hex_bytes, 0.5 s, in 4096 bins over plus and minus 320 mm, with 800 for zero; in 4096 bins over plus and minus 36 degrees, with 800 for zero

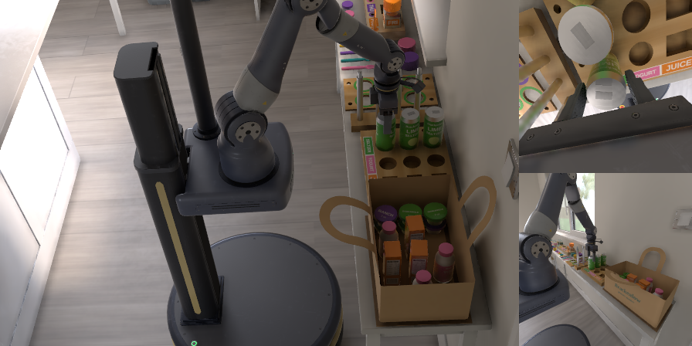R 208 1352 1474, 0 100 0, -2 0 -100, 60. Base. Camera 1468, -8 72 69, 99 11 0

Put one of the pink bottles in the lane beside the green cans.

7FE80478C800800800736800800800
